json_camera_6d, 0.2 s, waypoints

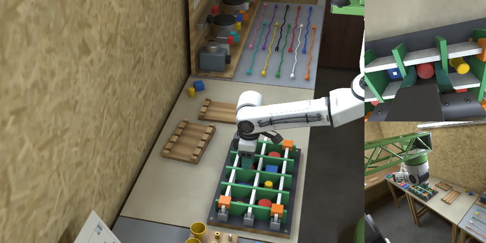R 206 139 1562, 4 81 58, 26 -57 78, 42. Base. Camera 1081, -4 -81 -59
{"arm": {"position": [0.206, 0.139, 1.562], "rotation": [-0.964, -0.120, 0.239, 0.264, -0.574, 0.775], "gripper": 0.042}, "base": [0.000, 0.000, 0.000]}

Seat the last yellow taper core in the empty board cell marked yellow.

{"arm": {"position": [0.205, 0.127, 1.553], "rotation": [-0.963, -0.124, 0.238, 0.265, -0.573, 0.775], "gripper": 0.042}, "base": [0.000, 0.000, 0.000]}
